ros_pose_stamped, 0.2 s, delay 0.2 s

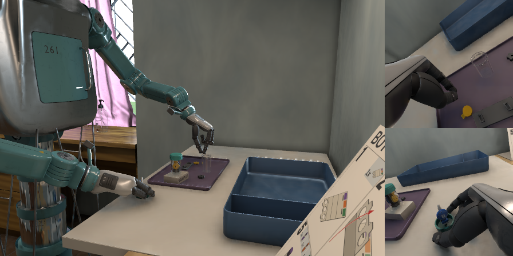R 385 -32 14, 19 80 -57, 98 -22 2, 32, tips 15 14 124, 15 79 125, 6 44 74. L 465 302 59, 3 -11 -99, -99 -13 -1, 0, tips 14 -41 123, 18 -52 126, 6 -44 68. Base. Camera 754 -732 326, -30 94 -17, 95 30 0
right_pose: {position: {x: 0.3847, y: -0.0324, z: 0.0144}, orientation: {x: -0.687, y: -0.558, z: -0.369, w: 0.283}}
right_gripper: {position: 0.0324}
right_thumb: {thumb_x: 0.0154, thumb_y: 0.0140, thumb_z: 0.1244}
right_index: {index_x: 0.0151, index_y: 0.0792, index_z: 0.1255}
right_middle: {middle_x: 0.0064, middle_y: 0.0436, middle_z: 0.0737}
left_pose: {position: {x: 0.4653, y: 0.3016, z: 0.0593}, orientation: {x: 0.750, y: -0.660, z: 0.044, w: 0.031}}
left_gripper: {position: 0.0000}
left_thumb: {thumb_x: 0.0144, thumb_y: -0.0408, thumb_z: 0.1232}
left_index: {index_x: 0.0179, index_y: -0.0520, index_z: 0.1258}
left_middle: {middle_x: 0.0062, middle_y: -0.0442, middle_z: 0.0683}
base: {forward: 0.0000, left: 0.0000, turn_left: 0.000}

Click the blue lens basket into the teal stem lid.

right_pose: {position: {x: 0.3861, y: -0.0321, z: 0.0152}, orientation: {x: -0.593, y: -0.657, z: -0.323, w: 0.336}}
right_gripper: {position: 0.0328}
right_thumb: {thumb_x: 0.0154, thumb_y: 0.0143, thumb_z: 0.1244}
right_index: {index_x: 0.0152, index_y: 0.0789, index_z: 0.1255}
right_middle: {middle_x: 0.0064, middle_y: 0.0433, middle_z: 0.0730}
left_pose: {position: {x: 0.4650, y: 0.3023, z: 0.0670}, orientation: {x: 0.742, y: -0.670, z: 0.001, w: 0.001}}
left_gripper: {position: 0.0003}
left_thumb: {thumb_x: 0.0142, thumb_y: -0.0432, thumb_z: 0.1223}
left_index: {index_x: 0.0182, index_y: -0.0494, index_z: 0.1249}
left_middle: {middle_x: 0.0063, middle_y: -0.0441, middle_z: 0.0684}
